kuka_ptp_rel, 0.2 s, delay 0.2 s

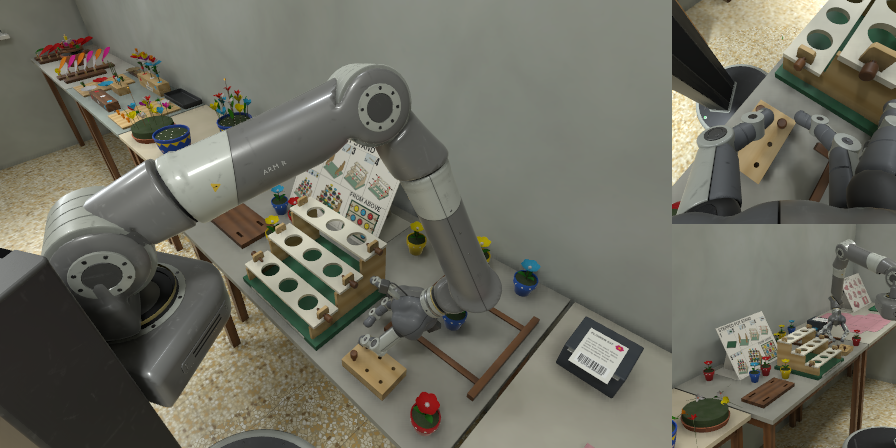R joints 46 69 -16 92 15 82 -114, 334 -274 93, -3 71 -71, 100 5 0, 27, tips 0 -26 175, 30 125 157, 0 25 178, -30 125 156. Torso joints 927. Base. Camera -200 -419 856, 72 28 -63, 31 -95 -6

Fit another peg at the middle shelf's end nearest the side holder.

PTP_REL {A1 0.53, A2 2.50, A3 0.49, A4 -1.93, A5 0.58, A6 -0.86, A7 0.16}
GRIP(27.7)
